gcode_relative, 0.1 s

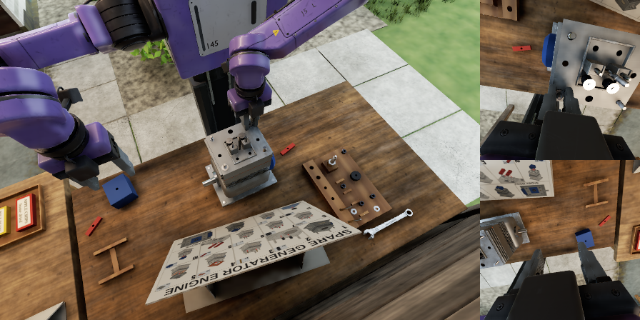R 390 -383 1126, 0 0 -100, -1 -100 0, 60. L 328 -48 1017, 0 -1 -100, -1 -100 1, 16. Base. Camera 673 -217 1539, -43 16 -89, 43 90 -4

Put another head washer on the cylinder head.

T2 G91 G1 X0.0 Y0.2 Z-0.5 A0.0 B0.0 C0.0 S13.1
